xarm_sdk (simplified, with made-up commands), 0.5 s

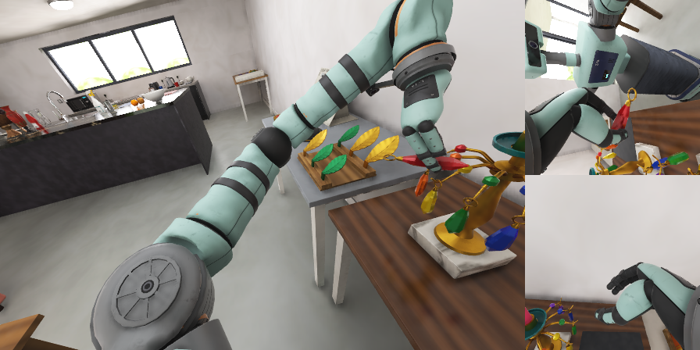R 410 -396 482, 45 35 -83, 62 -79 0, 36, tips 12 15 105, 18 63 106, 4 64 106. L 494 106 330, 11 -47 -87, 98 22 0, 11, tips 13 -22 104, 13 -53 106, 6 -38 54. Base. Head 52 27. Camera 187 76 510, 42 70 -58, 76 -62 -20
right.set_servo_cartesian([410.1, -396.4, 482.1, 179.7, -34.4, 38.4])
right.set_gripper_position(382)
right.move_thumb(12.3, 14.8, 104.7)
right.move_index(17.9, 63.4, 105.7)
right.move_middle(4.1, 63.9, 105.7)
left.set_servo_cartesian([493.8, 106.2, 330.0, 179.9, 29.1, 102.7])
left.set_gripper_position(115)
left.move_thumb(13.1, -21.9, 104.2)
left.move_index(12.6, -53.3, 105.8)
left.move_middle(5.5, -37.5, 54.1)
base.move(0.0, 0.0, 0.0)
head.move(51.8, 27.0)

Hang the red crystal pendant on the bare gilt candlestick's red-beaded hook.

right.set_servo_cartesian([409.9, -401.6, 480.3, 179.9, -34.6, 38.3])
right.move_thumb(12.4, 14.8, 104.7)
left.set_servo_cartesian([493.6, 101.7, 330.4, 179.8, 28.8, 102.6])
left.set_gripper_position(0)
left.move_thumb(13.8, -29.3, 102.5)
left.move_index(13.7, -45.7, 103.7)
left.move_middle(5.5, -37.6, 54.3)
base.move(0.0, 0.2, 0.0)
